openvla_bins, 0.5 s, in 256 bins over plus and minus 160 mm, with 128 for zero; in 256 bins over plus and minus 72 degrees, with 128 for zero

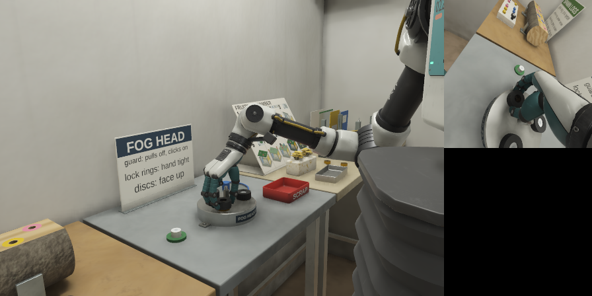R 4 140 853, 3 97 22, -83 15 -54, 34, tips 15 22 124, 24 72 125, 6 71 125, -10 40 58, -21 40 53. Camera 1234, -3 -98 -21

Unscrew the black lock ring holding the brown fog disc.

128 128 128 127 87 119 53 128 128 128 128 128 128 128 128 128 127 129 127 128 128 128
